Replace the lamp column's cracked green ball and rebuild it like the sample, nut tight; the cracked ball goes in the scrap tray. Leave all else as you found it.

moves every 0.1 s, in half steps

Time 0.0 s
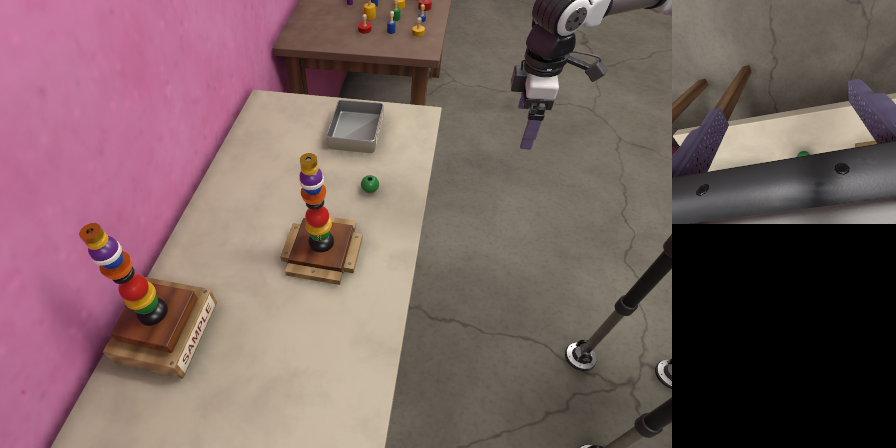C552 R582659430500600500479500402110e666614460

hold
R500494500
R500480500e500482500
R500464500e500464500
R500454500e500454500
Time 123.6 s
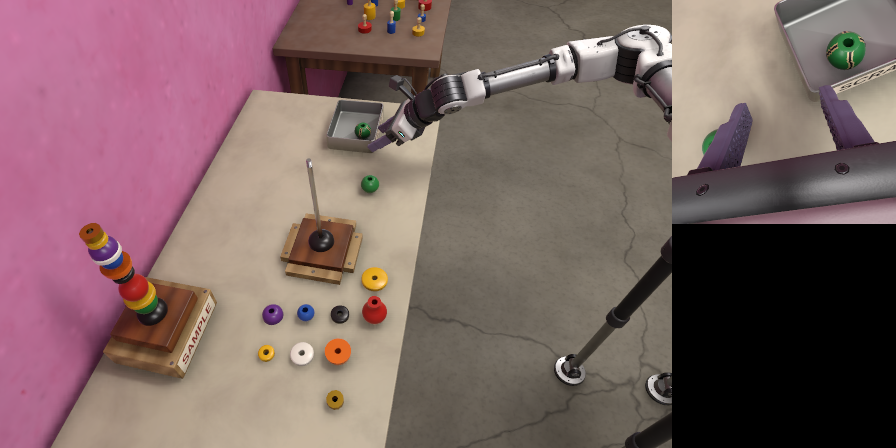C552 R512700470436571528540500592062e639639454

R524518401505498509500
R517520410503498508500
R511522423503498508500
R500524446502498505500
R495522469501498503500
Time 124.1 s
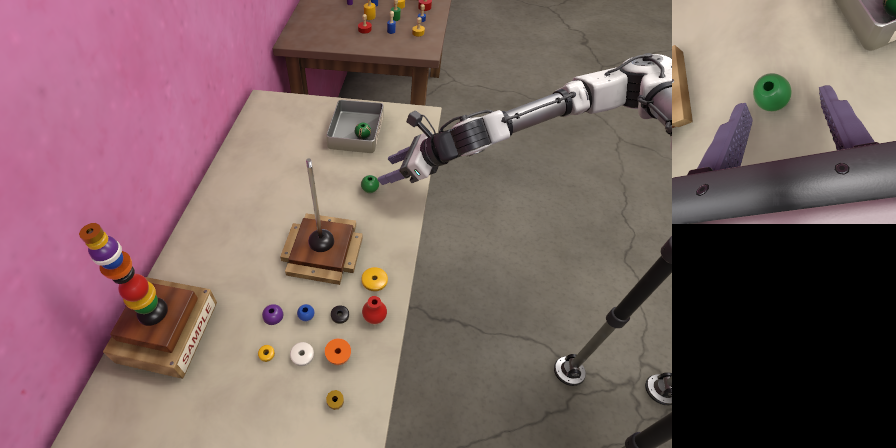C552 R516705448430565529538500592062e644653451

R495514488
hold
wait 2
R500500500
R497502501
R486512502
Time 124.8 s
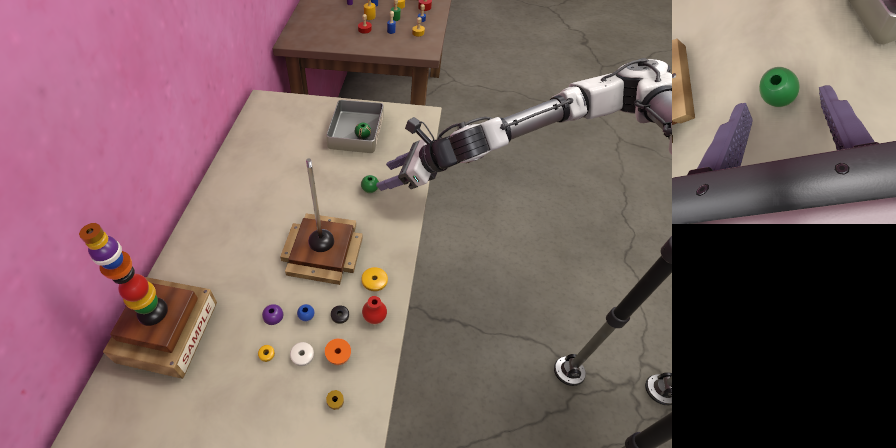C552 R515707447430565529538500593062e643654451

R471524504
R461534507
R457536510
R466530510
R477522506502500501500
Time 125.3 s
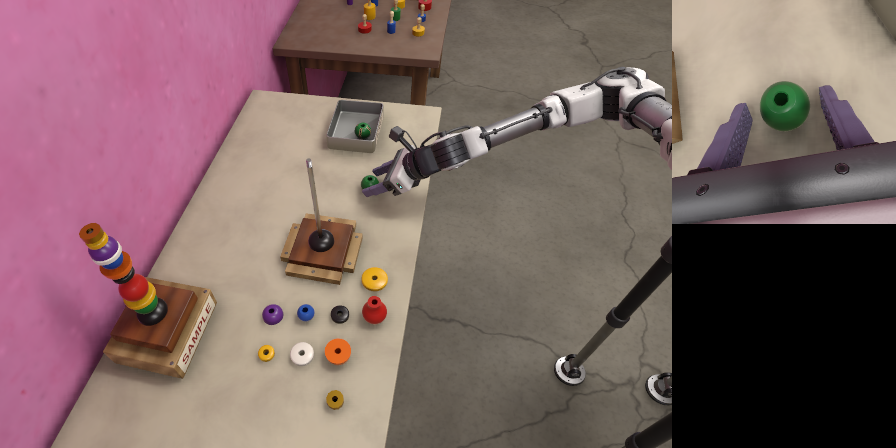C552 R506715449430565529538500593062e634659451

R489510504
hold
hold
R500500500500500500473
hold
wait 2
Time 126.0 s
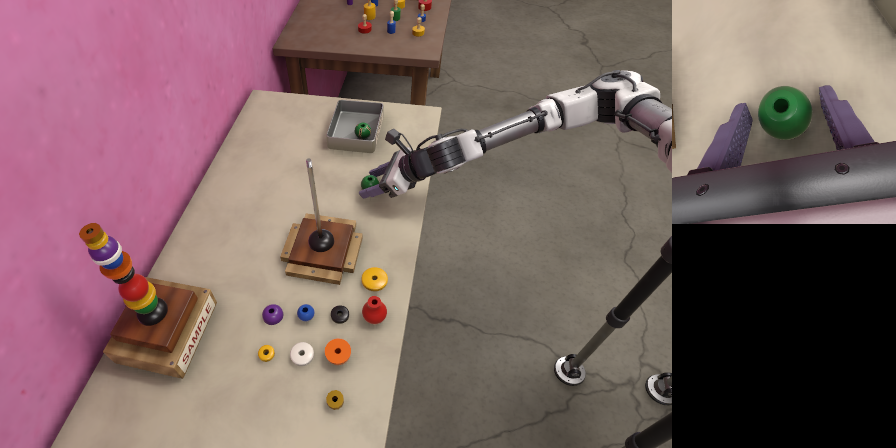C552 R505716449430565529538499593057e633660450

hold
hold
hold
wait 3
R500480500
R500458500
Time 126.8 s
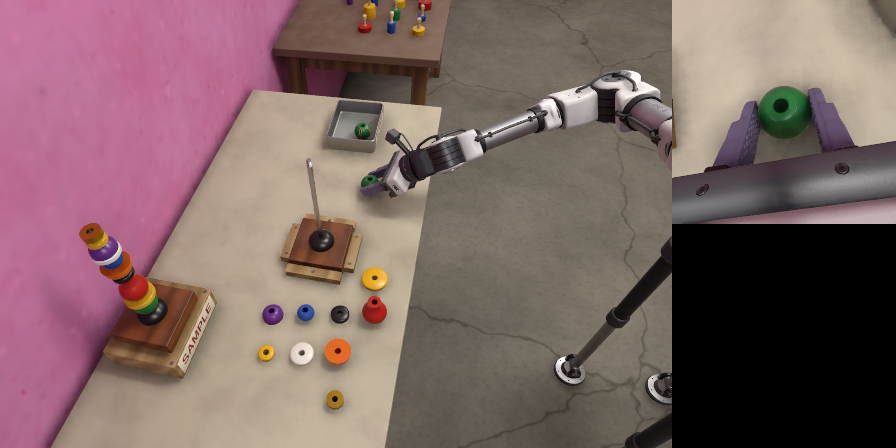C552 R505715449430565529538499593044e633659450

R497430496499496502500e500458513
R494410490500492500500e501444516
R489398481500490500500e497430516
R482396473500488500500e487420513
R477400464500488500500e478424509
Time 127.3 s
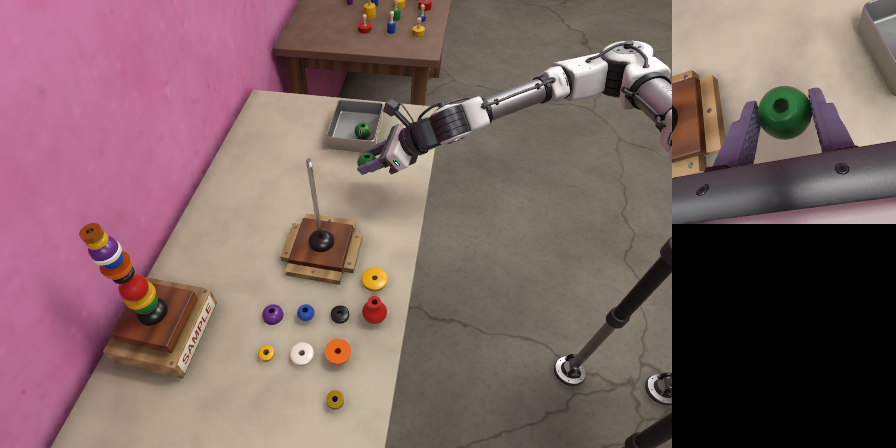C552 R503692446428565524532500595044e632643454

R474402458500488500500e473434505
R470404452500488500500
R467408448500488500500
R462412441500488500500
R460416440500488500500
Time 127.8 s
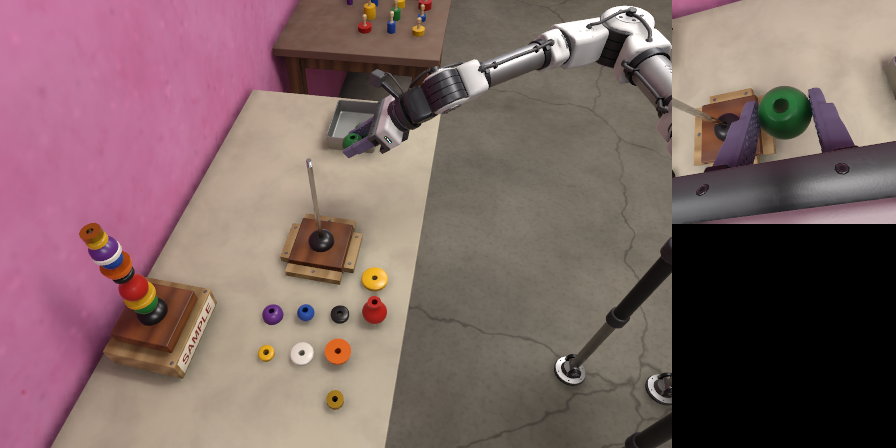C552 R495668434426565517522500598044e623627454

R458420437500488500500
R458424432499488502500
R455430429499488502500
R453434428500488500500
R455446429500488500500
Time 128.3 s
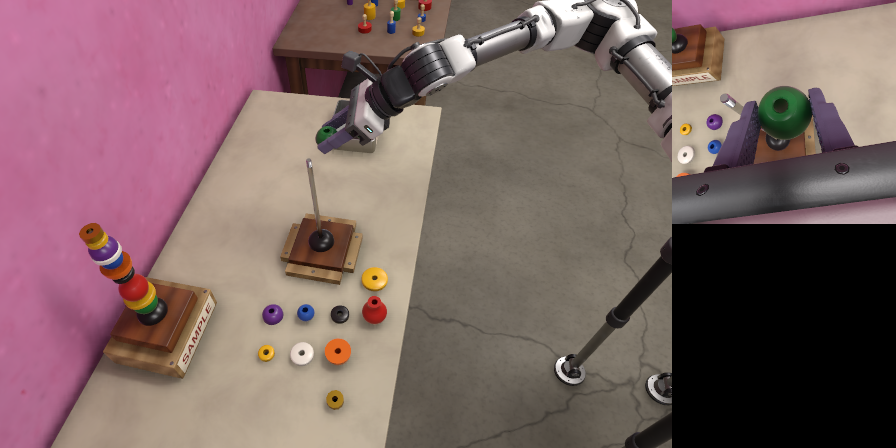C552 R483649416424565508511500599044e609616450

R458460435500490500500e445472475
R468482451
R480498468500496500500
R491504487
hold
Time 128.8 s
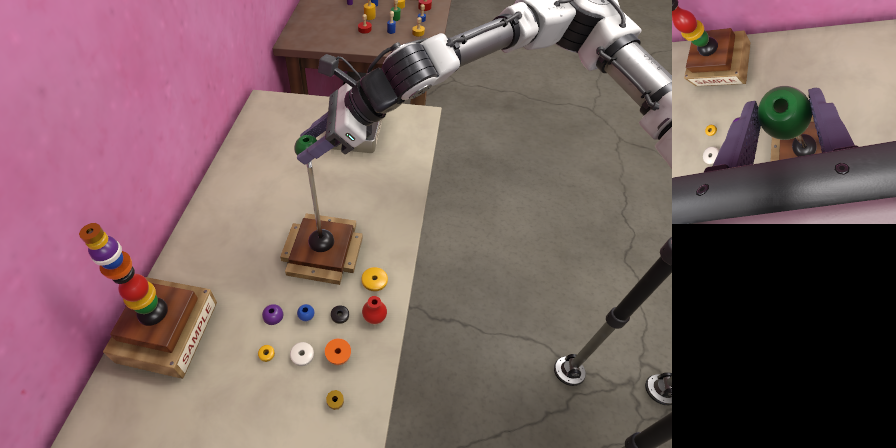C552 R476644405424565504506500600044e599613446

hold
R498508499
R498516499
R498522499
R500526500
